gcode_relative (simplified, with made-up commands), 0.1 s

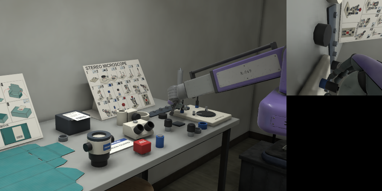R 644 -349 53, -29 -79 -54, 94 -35 1, 30, tips 15 25 122, 24 71 123, 7 70 123, -8 30 72, -18 30 63. Base. Camera -48 1162 530, 51 -82 -24, -85 -53 3

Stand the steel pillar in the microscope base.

G91 G1 X0.0 Y0.0 Z0.0 A0.0 B0.0 C0.0 S29.7
M100 (ring) 0.2 0.3 1.2
